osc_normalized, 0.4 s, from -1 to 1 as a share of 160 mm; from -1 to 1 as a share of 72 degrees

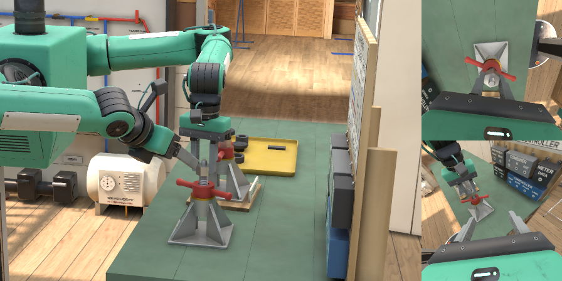R 445 -309 1134, 47 67 -58, 82 -57 0, 78. L 484 -87 1044, 1 0 -100, -95 31 0, 32. Camera 615 -1631 1559, -7 96 -28, 100 9 3

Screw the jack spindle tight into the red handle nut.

[0.000, 0.000, 0.000, 0.000, 0.000, 0.000, -0.42, -0.002, 0.001, -0.006, 0.000, 0.003, -0.651, 0.65]
